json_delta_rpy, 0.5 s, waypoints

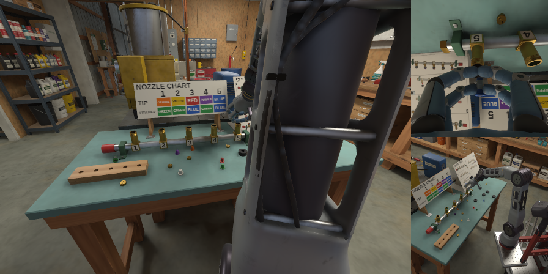R 657 -451 117, 48 -37 -80, 62 79 1, 0, tips 18 -8 130, 18 5 130, -18 12 130, -18 -12 130. Base. Head -47 27. Camera 312 123 366, 61 -65 -46, -73 -68 0

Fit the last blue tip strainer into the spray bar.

{"arm": {"position": {"x": -1.5, "y": -2.4, "z": -0.5}, "rotation": {"roll": -0.4, "pitch": -0.3, "yaw": 0.0}, "thumb": {"thumb_x": 0.0, "thumb_y": 1.5, "thumb_z": -0.5}, "index": {"index_x": 0.0, "index_y": -2.8, "index_z": -1.1}, "middle": {"middle_x": 0.0, "middle_y": -2.6, "middle_z": -1.2}, "ring": {"ring_x": 0.0, "ring_y": 3.5, "ring_z": -1.9}}, "base": {"forward": -0.1, "left": -0.1, "turn_left": 0.0}}
